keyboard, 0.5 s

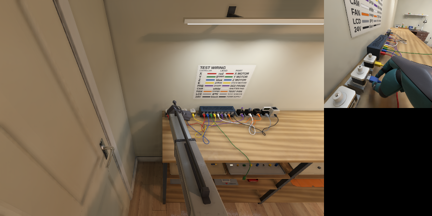R 190 809 875, 2 84 55, 100 -1 -1, 0, tips 15 37 122, 16 63 122, 7 33 71, -8 29 65, -17 31 57. Base. Camera 1704, 0 64 77, 100 0 0

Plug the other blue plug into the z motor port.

> a3 w11 thumb 2 12 -7 index 2 -15 -6 little 0 0 -1
